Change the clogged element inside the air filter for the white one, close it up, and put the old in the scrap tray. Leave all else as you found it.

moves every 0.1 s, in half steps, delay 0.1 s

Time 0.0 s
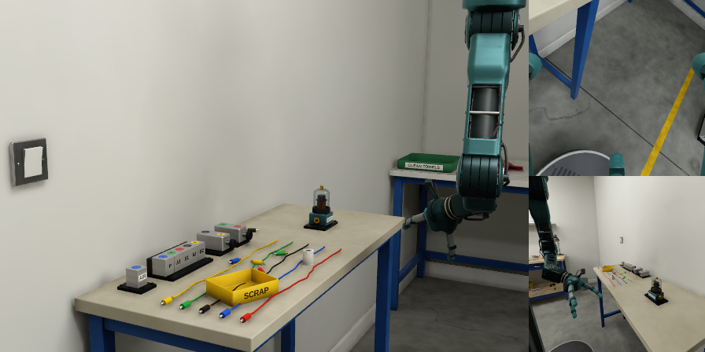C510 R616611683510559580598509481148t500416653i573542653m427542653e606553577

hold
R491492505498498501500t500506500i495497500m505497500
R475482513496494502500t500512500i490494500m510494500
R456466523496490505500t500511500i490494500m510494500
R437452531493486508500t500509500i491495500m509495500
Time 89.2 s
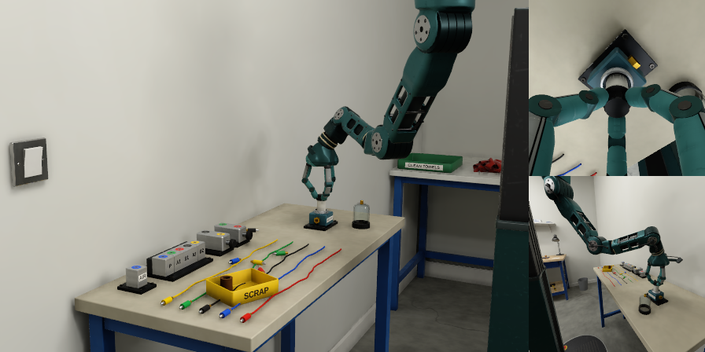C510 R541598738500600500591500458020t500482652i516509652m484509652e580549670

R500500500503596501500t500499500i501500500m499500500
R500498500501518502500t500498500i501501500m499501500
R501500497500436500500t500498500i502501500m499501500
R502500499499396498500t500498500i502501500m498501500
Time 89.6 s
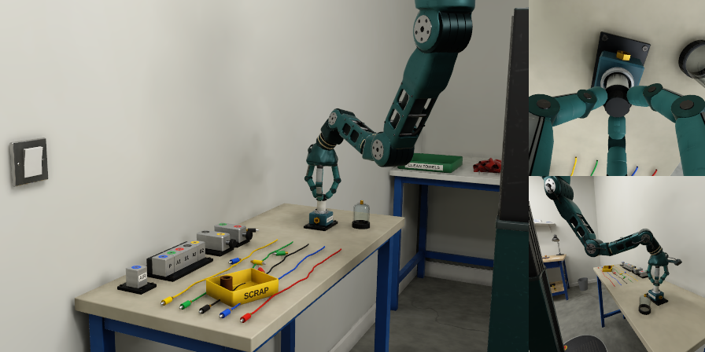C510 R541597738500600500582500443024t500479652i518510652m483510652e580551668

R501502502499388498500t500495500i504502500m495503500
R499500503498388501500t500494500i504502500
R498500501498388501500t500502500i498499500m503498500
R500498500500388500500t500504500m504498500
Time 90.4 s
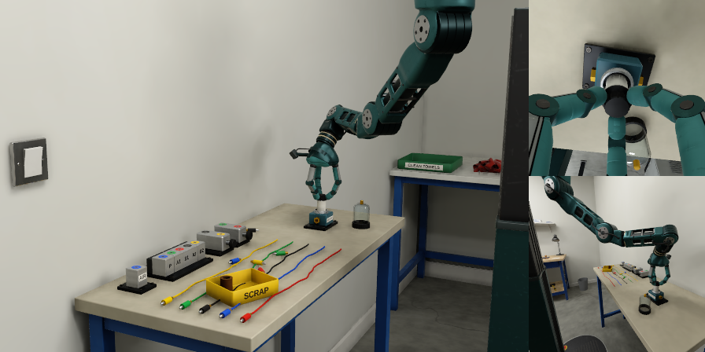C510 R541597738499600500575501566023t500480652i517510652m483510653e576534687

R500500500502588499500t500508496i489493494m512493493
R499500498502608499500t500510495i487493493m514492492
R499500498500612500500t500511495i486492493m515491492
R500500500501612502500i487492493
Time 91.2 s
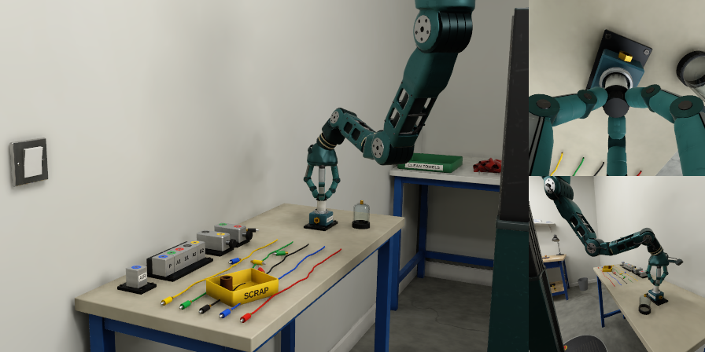C510 R541598738500600500569499428022t500481651i516509651m483510652e579551666

R499500498500436500500t500498500i502501500m498501500
R502500499500396500500t500497500i502501500m498501500
R501500502498388501500t500496500i503502500m497502500
R499500503498388501500t500498500i502501500m498501500
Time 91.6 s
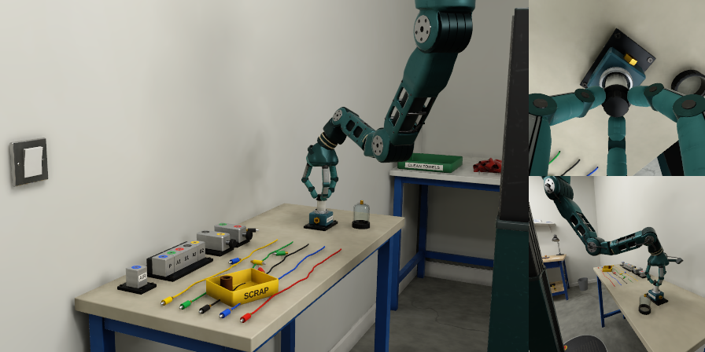C510 R541598738500600500598500481027t500477652i519511652m481511652e580548673

R498498501500388500500t500501501i499499501m502499501
R500500500500388500500t500503501
R500498500498396501500t500504501i497498501m504498501
R500498500498436501500t500505500i496498500m503498500
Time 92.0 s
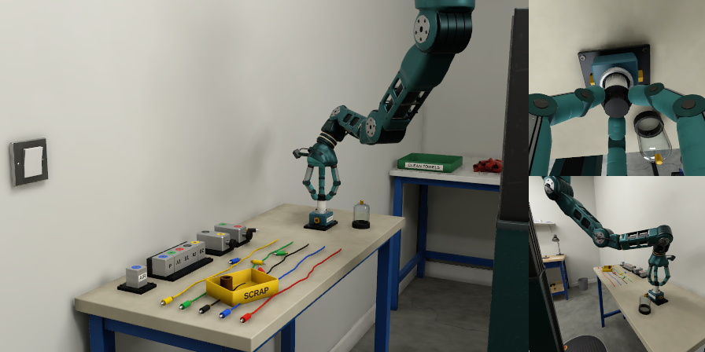C510 R541598738500600500581500559025t500479653i518510653m483510653e576535686

R500500500500484500500t500504499i495497498m505497498
R500500500500542500500t500507496i491495495m511494494
R500500500500588500500t500508496i489494494m512493493
R500500500500608500500
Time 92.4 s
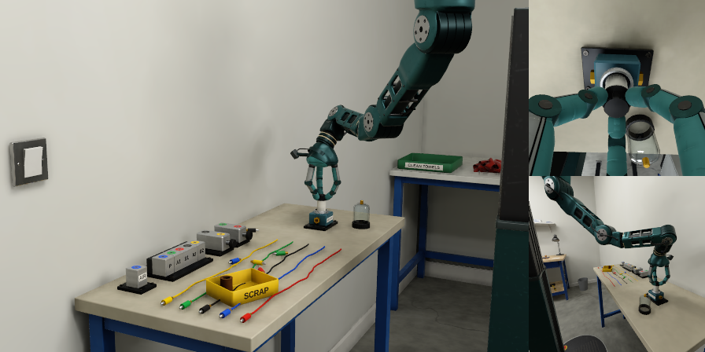C510 R541598738500600500592500539021t500481652i516509652m484509652e578539683

R500500500503612501500t500509496i488493494m513492493
R500500500503612501500t500510495i487492493m515491492
R500500500500612500500t500508496i489494494m512493494
R500500500500612500500t500503499i496498498m504498498
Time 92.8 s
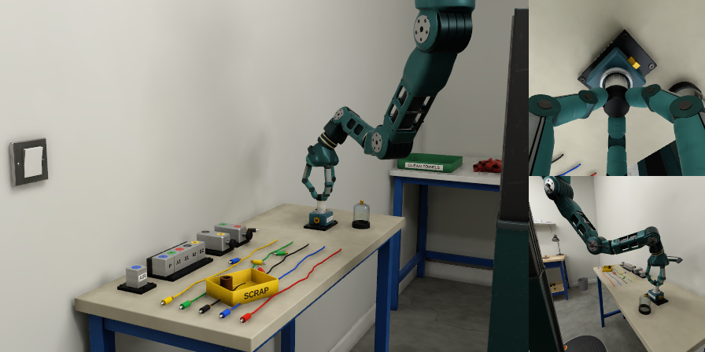C510 R541598738501600500591499458020t500481652i516509652m484509652e580549670

R500500500501596502500t500499500i501500500m499500500
R500498500501518502500t500498500i501501500m499501500
R499500498500436500500t500498500i502501500m498501500
R500500500500396500500t500498500i502501500m498501500
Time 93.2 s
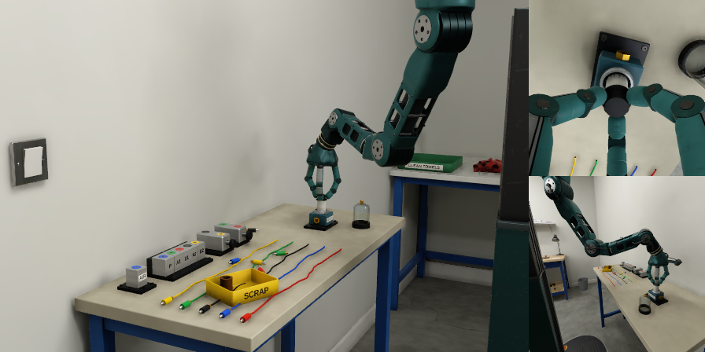C510 R541598738500600500583500444024t500479652i518510652m483510653e580551668

R501502502500388500500t500495500i504502500m495503500
R499500503500388500500i504502500
R498500501500388500500t500502501i498499501m503498500
R500498500500388500500
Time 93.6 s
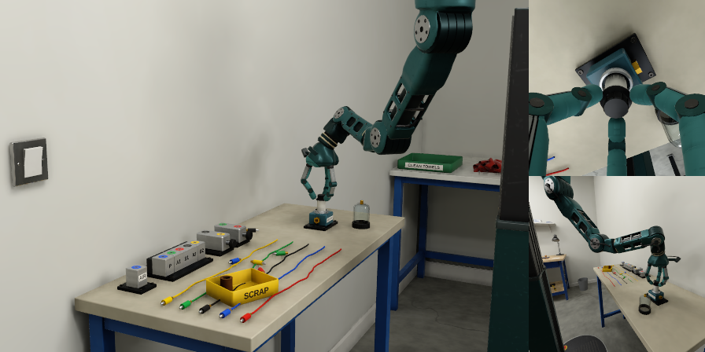C510 R541598738500600500597499523032t500475652i521512652m479512653e579542679

R500498500498398501500t500504500i496498500
R499498498498436501500m502499499
Rt500506498i493496497m506496497
R500500500500496500500t500510496i487493494m513493494
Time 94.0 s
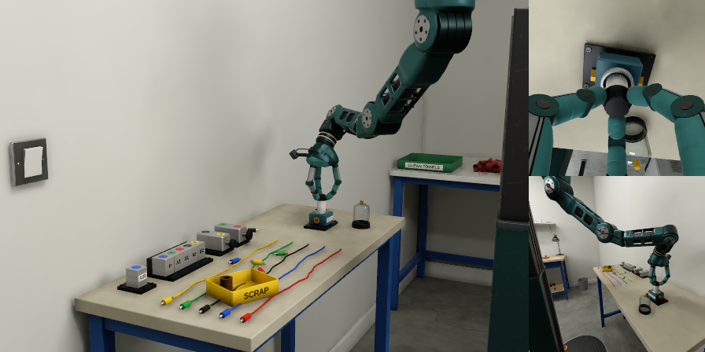C510 R541598738500600500575500567023t500480652i517510653m483510652e575534688

Rt500511495i485491492m515492492
hold
R498498501500508500500
R498500501500546500500t500509496
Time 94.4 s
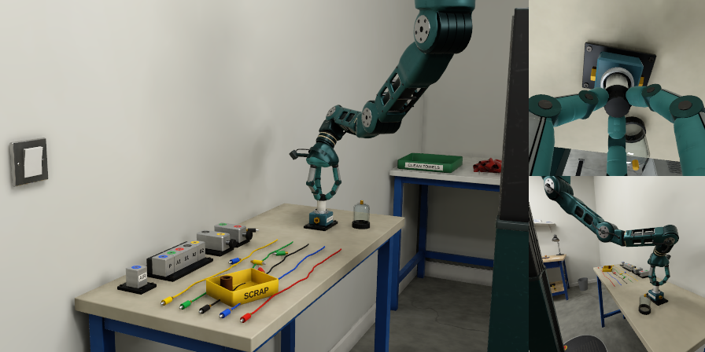C510 R541598738500600500576500565020t500482651i517510652m484509652e575533688

R500500500502588499500t500507497i488493494m512493494
R500500500502608499500t500508497i487493493m514492493
R500500500501612502500t500510496i485492492m515492492
R500500500501612502500t500511495i483491491m517491491
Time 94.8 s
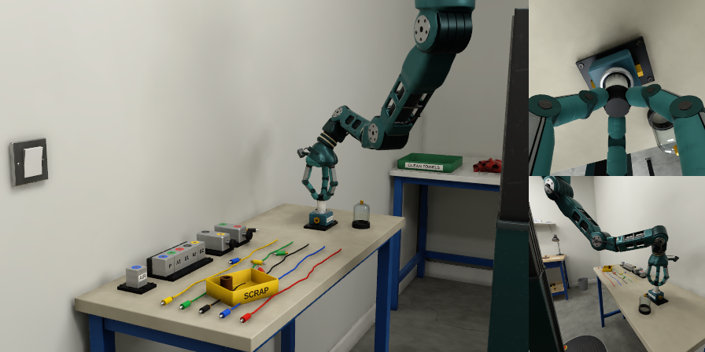C510 R541598738501600500600499499020t500482652i516510652m484509652e579545676

R500500500501612502500t500508496i487493493m513493493
R500500500500612500500t500503499i496498498m504498498
R500500500500596500500t500499500i501500500m499500500
R500500500503518501500t500499500i501501500m499501500
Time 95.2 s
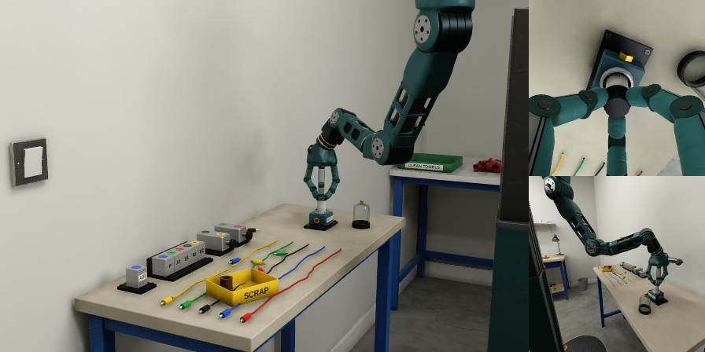C510 R541598738500600499569500428022t500481652i517510652m484509652e579551666

R502500499500436500500t500498500i502501500m498501500
R503500501500396500500t500497500i502501500m498501500
R501500502500388500500t500495500i504503500m495503500
R500500500500388500500t500495500
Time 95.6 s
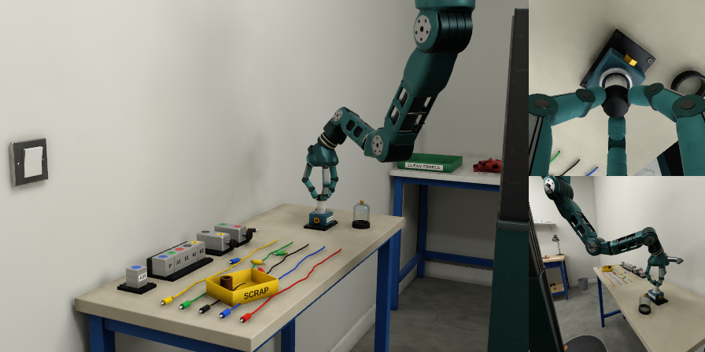C510 R541598738501600500598500482028t500477652i520511653m481511652e580548673

R498498501498388501500t500502500i497498500m503498500
R498500501498390501500m504498500
R498498501500398500500
R500498500500434500500t500504500i496498500m503498500
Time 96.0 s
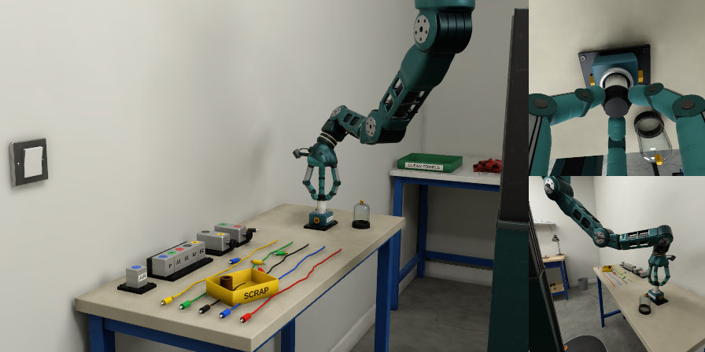C510 R541598738500600500581500558024t500479652i518510653m483510652e576536686

R500498500498484501500t500501500i497498499m503498499
R500500500500542500500t500505498i492495496m508495496
R500502500502588499500t500508496i488493493m512493493
R501500497500608500500t500509496
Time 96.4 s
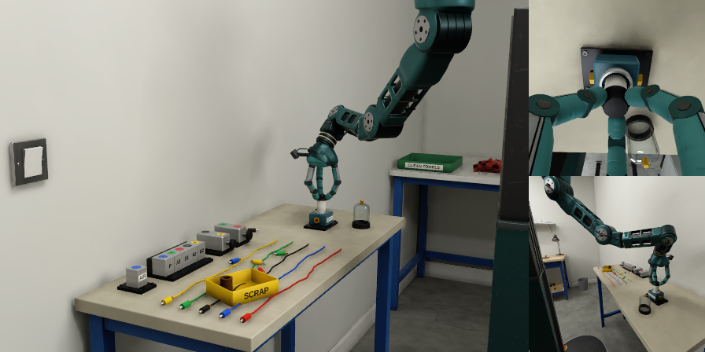C510 R541598738501600500592499539021t500481652i515509652m484509652e578539683

R499500498501612502500t500509496i488493494m513492493
R499500498500612500500t500510495i486492492m515491492
R499500498500612500500t500508496i489494494m512493494
R499500498502612499500t500503499i496498498m504498498
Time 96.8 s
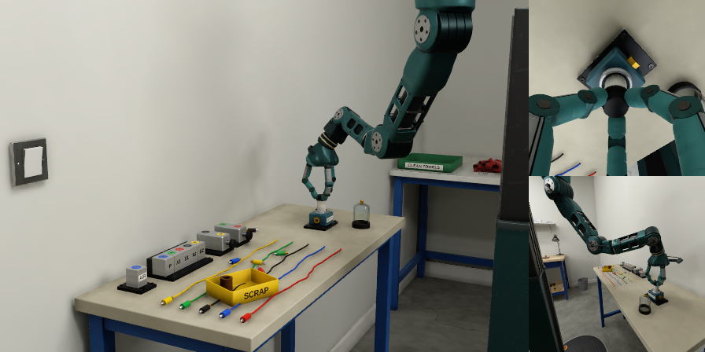C510 R541598738500600499591499458020t500481651i515509652m484509652e580549670

R497500499503596501500t500499500i501500500m499500500
R497500499503520501500t500498500i501501500m499501500
R500500500502436499500t500498500i502501500m498501500
R501500502500396500500t500497500i501501500m497501500
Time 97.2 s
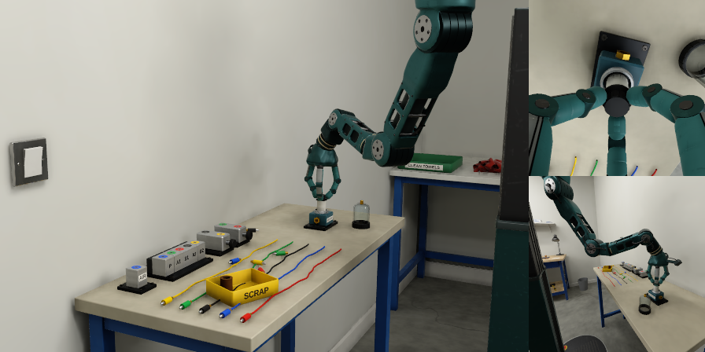C510 R541598738500600500583500444024t500479652i518510652m483510652e580551668

R501500502500388500500t500496500i503502500m496502500
R501500502500388500500t500497500
R498500501500388500500t500502500i498499500m502499500
R498498501500390500500i496498500
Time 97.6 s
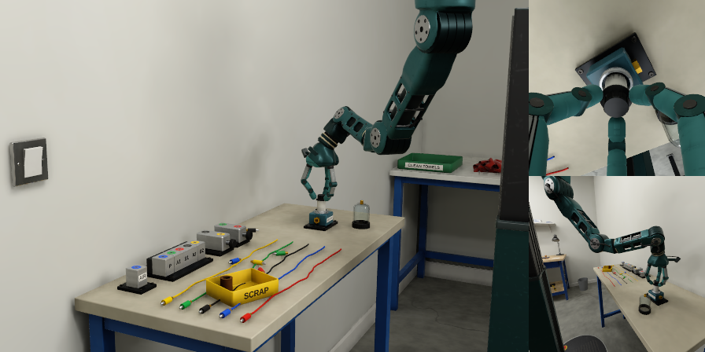C510 R541598738500600500597499523030t500476652i520511652m480512652e579542679

R500498500498396501500
R500498500498434501500t500503501i497498500m503498500
R498500501500484500500t500503501i500500499
R500502500500544500500t500501500i499499499m499500500
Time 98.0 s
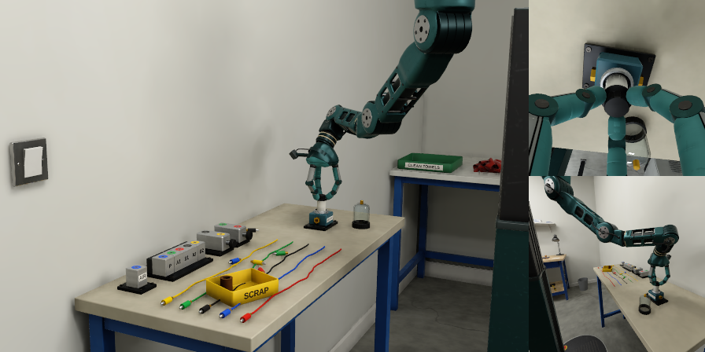C510 R541598738500600500575500566023t500480653i517510653m483510652e575534688

R502500499500588500500t500502499i495497498m504497498
R501500497500608500500t500506496i489494495m510494494
R499500498502612499500t500511494i484491492m515491492
R499500498502612499500t500511494i484491491
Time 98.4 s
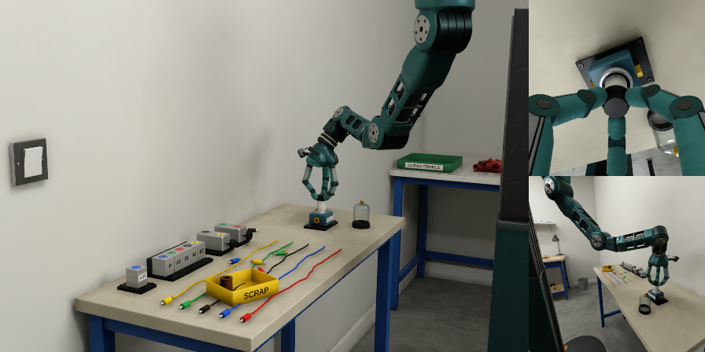C510 R541598738501600500600499498021t500481651i516509652m484509651e579545676

R499500498501612502500t500508497i488493494m511494495
R499500498503612501500t500502499i496498498m504498498
R498498501503596501500t500499500i501500500m499500500
R498500501501518502500t500498500i501501500m499501500
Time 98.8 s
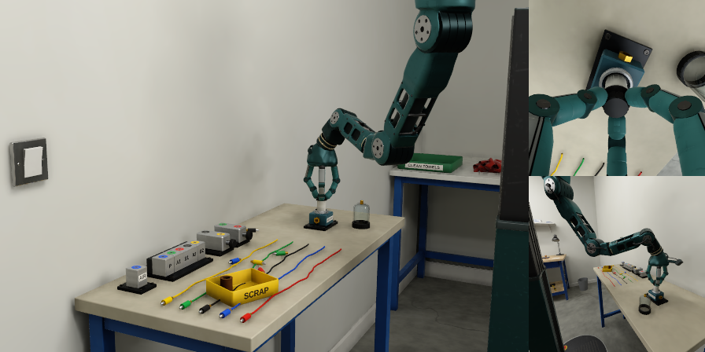C510 R541598738500600500569500428022t500480652i516509652m484510652e579552666

R500500500500436500500t500498500i502501500m498501500
R501500502500396500500t500497500i502501500m498501500
R501500502500388500500t500496500i503502500m497502500
R500500500500388500500i504502500m497502500
